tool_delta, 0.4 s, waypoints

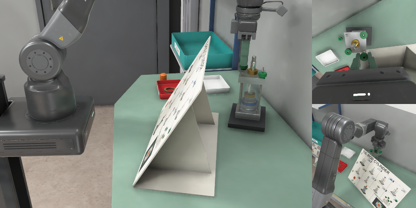R 254 318 951, 0 100 0, -23 0 -97, 22. Base. Camera 531, -1 44 90, 100 2 0

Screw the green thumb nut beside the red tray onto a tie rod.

R500500524500500500478 B500500500
